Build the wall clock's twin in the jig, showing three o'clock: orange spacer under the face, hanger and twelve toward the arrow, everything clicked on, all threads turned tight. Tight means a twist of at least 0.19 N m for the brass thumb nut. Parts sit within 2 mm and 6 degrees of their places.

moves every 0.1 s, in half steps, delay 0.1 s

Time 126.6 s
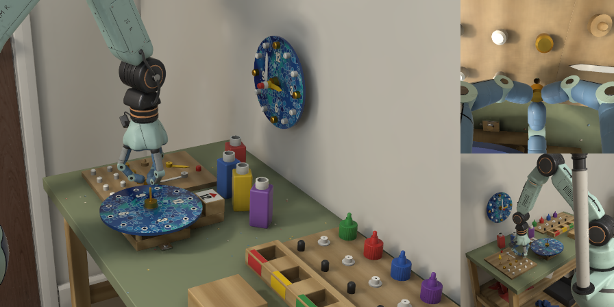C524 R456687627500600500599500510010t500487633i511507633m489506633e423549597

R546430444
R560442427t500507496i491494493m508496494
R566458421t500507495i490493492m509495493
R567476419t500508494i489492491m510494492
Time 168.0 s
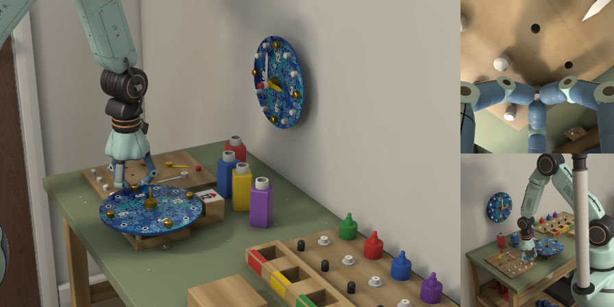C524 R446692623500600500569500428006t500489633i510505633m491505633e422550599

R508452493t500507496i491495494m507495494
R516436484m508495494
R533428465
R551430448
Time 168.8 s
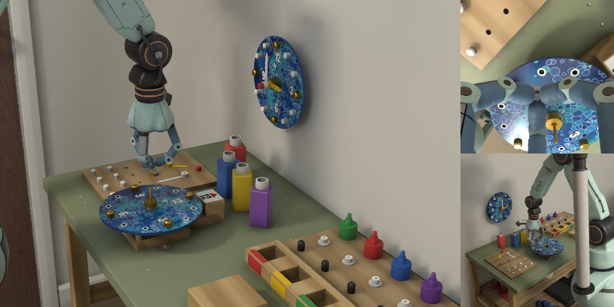C524 R463669607499600501569501428006t500489633i510506633m491505633e416538582

R577492424
R572502429m511494491
R557516442
R541526458
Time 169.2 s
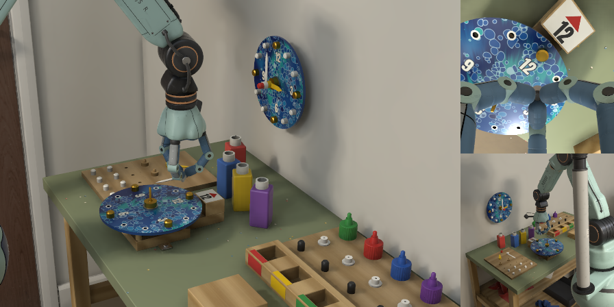C524 R479668591499600501569501428006t500489633i510506633m491506633e423540575

R522532478t500508495i489494492m509495493
R508530493t500506495i491495493m508496494
R500518500
hold
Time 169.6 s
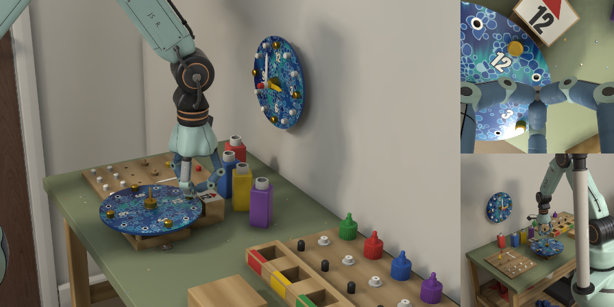C524 R483674586499600500569500428006t500489633i510506633m491506633e429544574

hold
hold
R500508500t500511492i485492488m513492489
R500516500t500516487i479489480m520489482
R500520500i479488479m520489481
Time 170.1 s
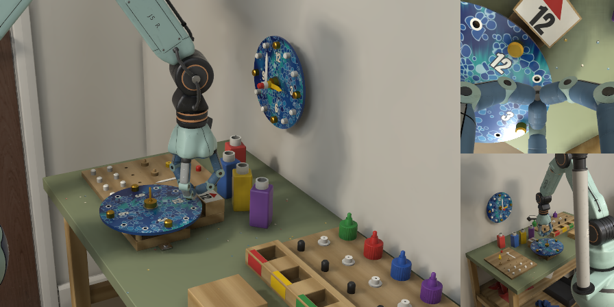C524 R483675587500600500569500428006t500489633i510506633m491506633e430544574

R500520500t500517487i478488479m521488481
R499516498t500517486i478487478m521488480
R501510497i477487477m522487479
hold
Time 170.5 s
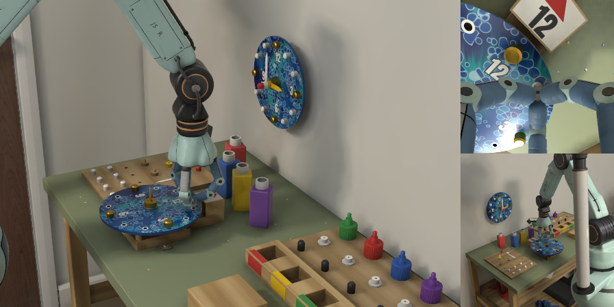C524 R482679586500600500569500428006t500490633i510506633m491506633e432547575

R501502502t500518484i476487475m523487477
R500504504
R499504503
R498504501
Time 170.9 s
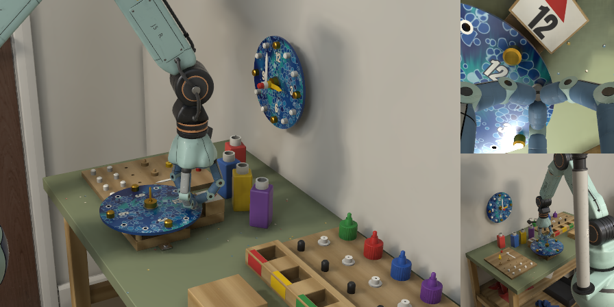C524 R483680587500600500569500428006t500490633i510506633m491506633e433547575

R496504498
R495504498m523487478
R493506499
R491512500t500520482i474485471m525485473
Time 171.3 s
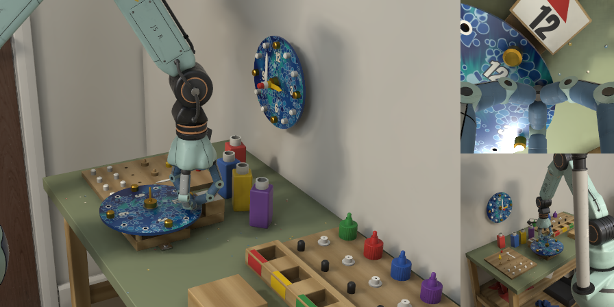C524 R482681587500600500569500428006t500490633i510506633m491506633e433547575

R490518499t500521481i472484469m526484471
R490524499i472484468
R490530499t500522480i472483469m527483469
R490530499i472483469
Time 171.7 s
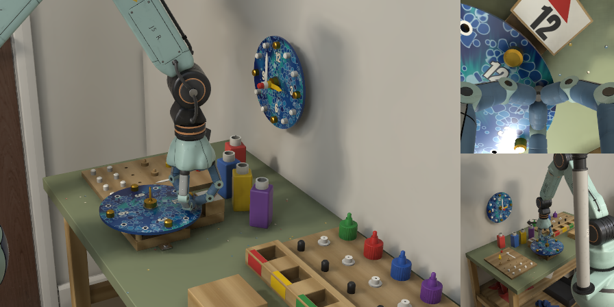C524 R482681587501600500569499428006t500490633i510507633m490507633e433547575

R490526499t500522480i471482468m528483468
R493514499
R495502498t500523479i471482466m528482467
R497496499
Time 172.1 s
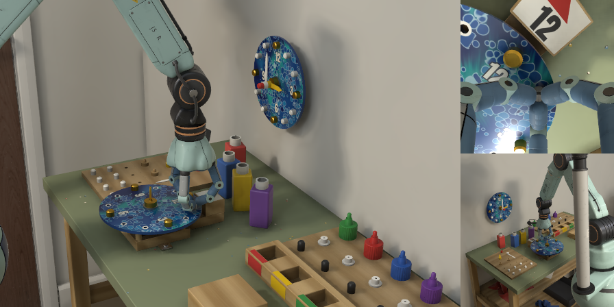C524 R482681587501600500569500428006t500490632i510507633m491507632e433547575

R500492500t500523478i470482465m529482465
R502492499
Rt500522478i472483467m528483467
Rt500520482i475485473m525485473
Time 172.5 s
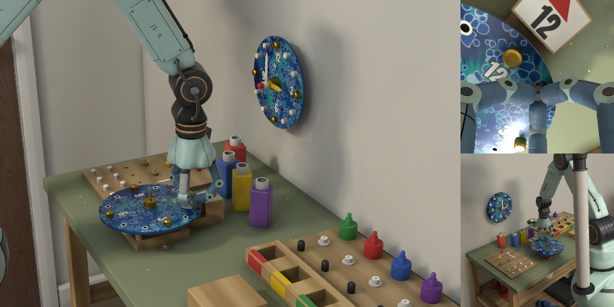C524 R482680587500600500569500428006t500490633i510506633m491506633e432547575

Rt500518484i477486476m523486476
hold
R500500500
R499502498
R499506498t500514488i481489483m518489483
Rt500505496i493496495m507496495
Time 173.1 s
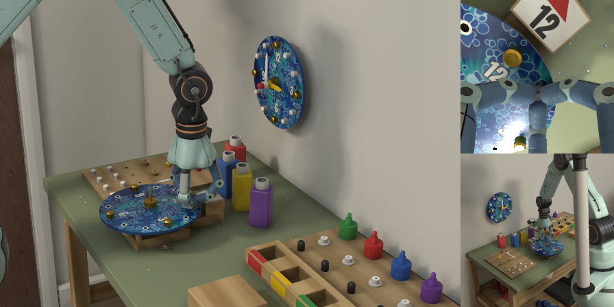C524 R482680586500600500569500428006t500490633i510506633m491506633e432547575

Rt500499500i501500500m499500500
Rt500497500i503502500m497502500
Rt500494500i505503500m495503500
Rt500492500i506504500m493504500
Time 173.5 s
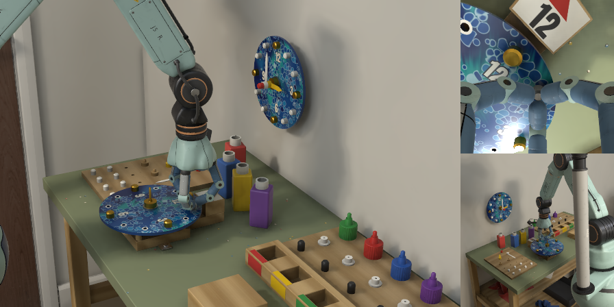C524 R482681586500600500569500428009t500488633i511507633m489507633e433547575

Ri504502500
hold
Rm499500500
hold
R500498500i500500499
R500486500
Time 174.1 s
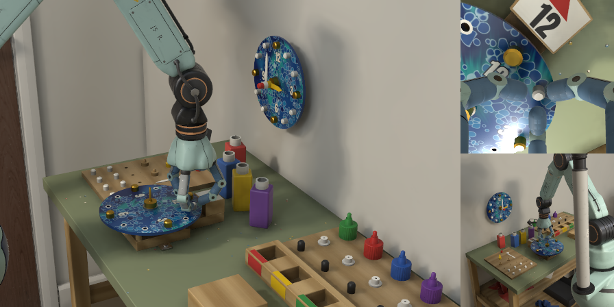C524 R482681586500600500569500428022t500481633i516510633m483510633e433547575

R497474502
R487470514
R473470529500498500500
R457476550500496500500
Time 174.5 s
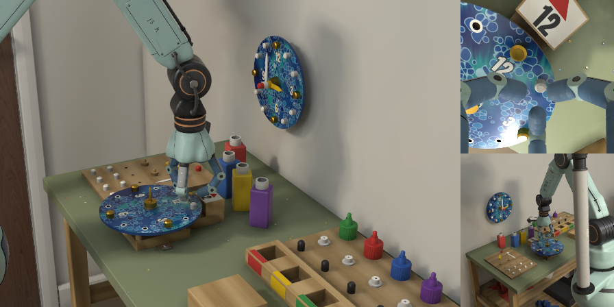C524 R482677587500600500569500428022t500481633i516509632m483510633e430545575

R444482564500496500500
R436488573500494500500
R433494577501492502500
R431500578501492502500
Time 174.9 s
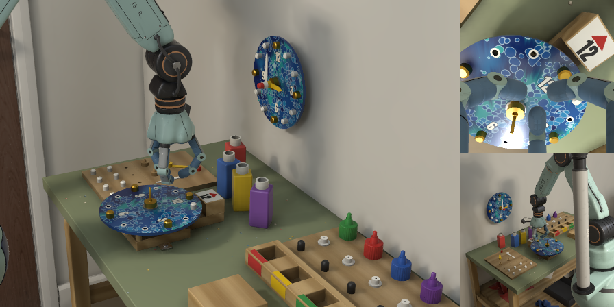C524 R470672600500600499572499430022t500481633i516510632m483510633e421540580

R430504576501492502500
R430508579501494502500
R431512578501494502500
R434520574502494499500
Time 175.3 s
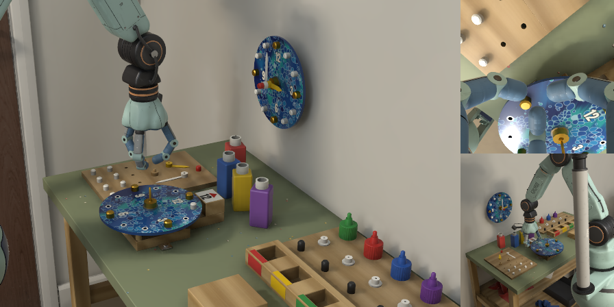C524 R455673617500600499575500434022t500481633i516510632m483510633e416539587

R441528566503494501500
R455536551
R472540532
R486540515
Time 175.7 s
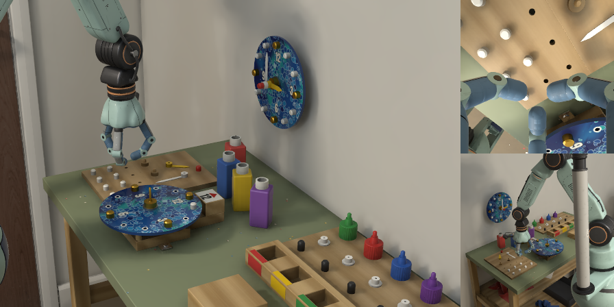C524 R443678631500600500578500437022t500481633i516510632m483510633e413542596

R496534505
R500520500
R502506499500500500500
hold
